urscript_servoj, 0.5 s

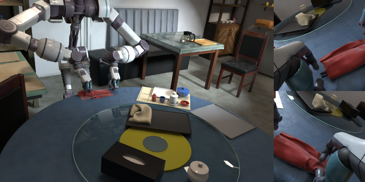R joints 95 49 -110 123 21 -62 96, 585 -101 30, -1 10 -99, 100 7 0, 10, tips 24 37 133, 26 79 135, 9 54 93. L joints 50 45 -59 123 15 -73 72, 579 92 16, 1 -15 -99, -100 -2 -1, 14, tips 24 -34 133, 26 -83 135, 9 -54 92. Torso joints 483. Base. Camera 2048 -608 794, -76 48 -43, 49 86 9
servoj([1.6651, 0.8574, -1.9165, 2.1476, 0.3690, -1.0809, 1.6789]) # right
rq_move(234) # right
set_thumb([0.024, 0.037, 0.133]) # right
set_index([0.026, 0.079, 0.135]) # right
set_middle([0.009, 0.054, 0.093]) # right
servoj([0.8763, 0.7868, -1.0328, 2.1437, 0.2562, -1.2691, 1.2498]) # left
rq_move(225) # left
set_thumb([0.024, -0.034, 0.133]) # left
set_index([0.026, -0.083, 0.135]) # left
set_middle([0.009, -0.054, 0.092]) # left
set_torso([0.483])
set_base([0.000, 0.000, 0.0000])

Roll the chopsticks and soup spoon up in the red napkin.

servoj([1.7142, 0.8632, -1.8986, 2.1702, 0.4370, -1.0994, 1.6497]) # right
rq_move(208) # right
set_thumb([0.024, 0.031, 0.133]) # right
set_index([0.025, 0.086, 0.135]) # right
set_middle([0.009, 0.055, 0.093]) # right
servoj([0.9214, 0.8028, -1.0052, 2.1875, 0.3241, -1.3218, 1.2341]) # left
rq_move(194) # left
set_thumb([0.024, -0.025, 0.133]) # left
set_index([0.025, -0.092, 0.135]) # left
set_middle([0.009, -0.054, 0.093]) # left
